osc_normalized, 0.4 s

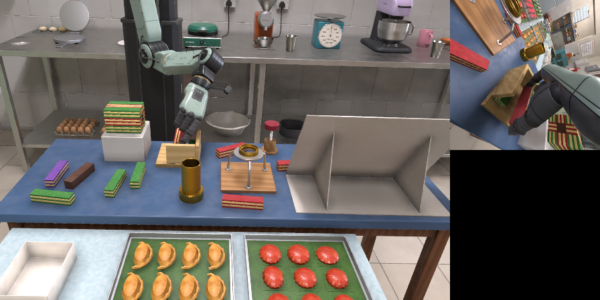R 504 272 72, 6 -45 -89, 99 13 0, 73, tips 20 -7 149, 20 117 150, 8 54 76, -14 52 67. Base. Camera 1570 512 602, -88 -8 -47, -11 99 3

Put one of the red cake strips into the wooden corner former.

[0.007, 0.024, -0.147, 0.000, -0.005, -0.001, -0.01, 0.000, 0.000, 0.000, 0.000, 0.000, 0.000, 0.000, 0.000, 0.000, 0.000, 0.000, 0.000, 0.000, 0.000, 0.000]
